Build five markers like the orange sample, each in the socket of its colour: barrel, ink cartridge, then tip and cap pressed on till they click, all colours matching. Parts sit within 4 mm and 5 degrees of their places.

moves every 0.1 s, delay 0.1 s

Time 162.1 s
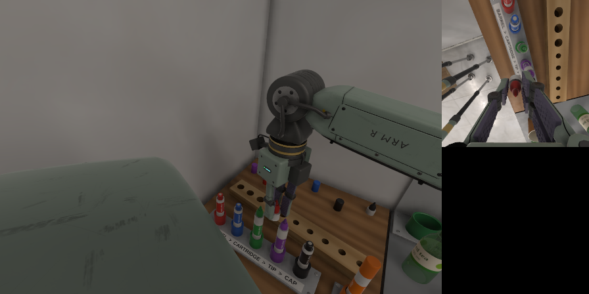C531 R526585334500600499583500556022e587543275

R463501542e468496544
R463505542e467499541
R463511542
R467518539
R471524534
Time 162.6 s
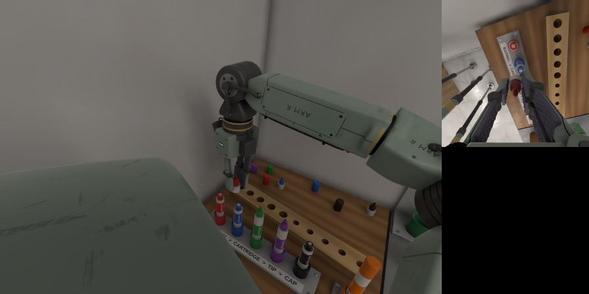C531 R508587354500600499583500556022e572542293

R483529521
R494530508
R500520501
hold
hold
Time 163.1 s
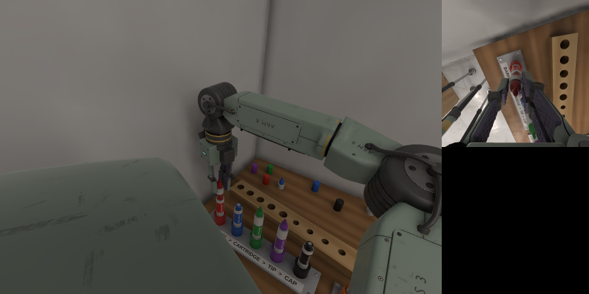C531 R500599363500600500583500556022e565548302

hold
R501503500
R502507501
R501511501
R500514500
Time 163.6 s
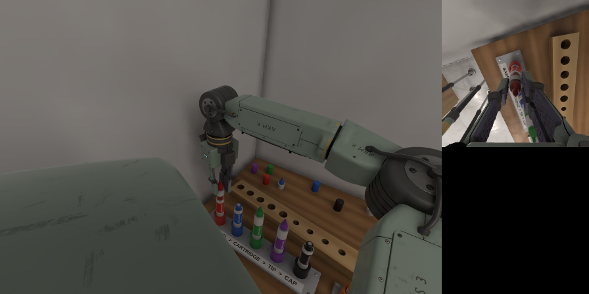C531 R500601364500600500583500556022e566549302

R500515499
R501514500
R500512500
R500514501
R500515501
